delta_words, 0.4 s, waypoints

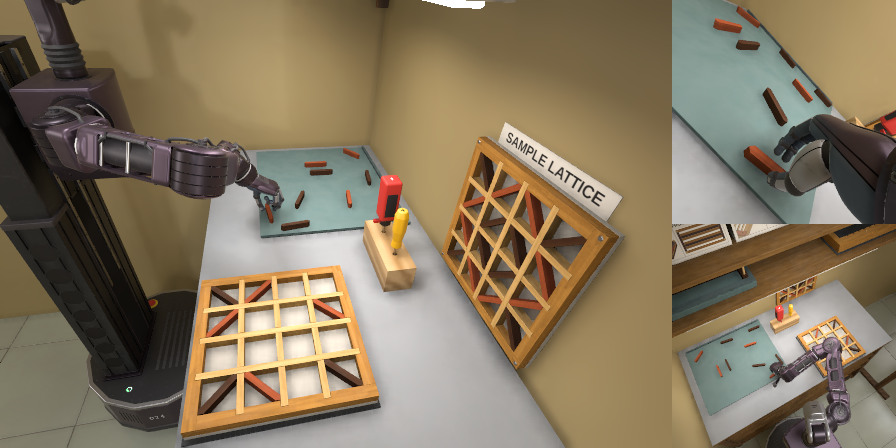R -168 570 810, 0 100 0, 95 0 32, 19, tips 12 23 105, 20 55 105, 5 55 106, -8 34 55, -18 32 50. Base. Camera 614, 3 61 79, 100 -5 0

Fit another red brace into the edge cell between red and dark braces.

R down 18 close 1t500500500i500500500m500500500r500500500l500500499
